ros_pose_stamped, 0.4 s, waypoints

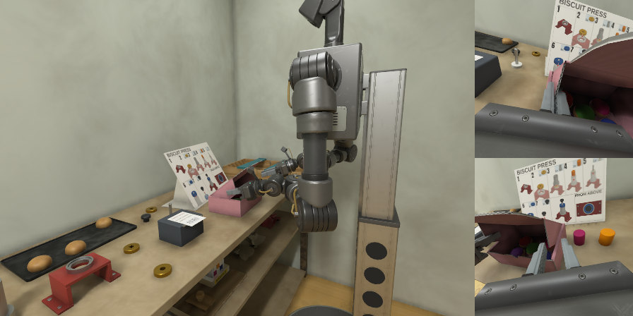R 375 -157 133, 90 30 -31, 32 -95 1, 30. L 436 84 104, 97 0 -26, 0 -100 0, 3. Base. Camera -62 961 440, 46 -87 -18, -89 -46 -3
right_pose: {position: {x: 0.3746, y: -0.1566, z: 0.1329}, orientation: {x: -0.799, y: -0.136, z: -0.579, w: 0.091}}
right_gripper: {position: 0.0298}
left_pose: {position: {x: 0.4358, y: 0.0838, z: 0.1038}, orientation: {x: 0.794, y: -0.001, z: 0.608, w: 0.001}}
left_gripper: {position: 0.0025}
base: {forward: 0.0000, left: 0.0000, turn_left: 0.000}

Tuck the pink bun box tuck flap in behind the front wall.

right_pose: {position: {x: 0.3734, y: -0.1657, z: 0.1508}, orientation: {x: -0.698, y: -0.318, z: -0.624, w: 0.150}}
left_pose: {position: {x: 0.4364, y: 0.0844, z: 0.1031}, orientation: {x: 0.794, y: 0.000, z: 0.608, w: 0.000}}
left_gripper: {position: 0.0031}
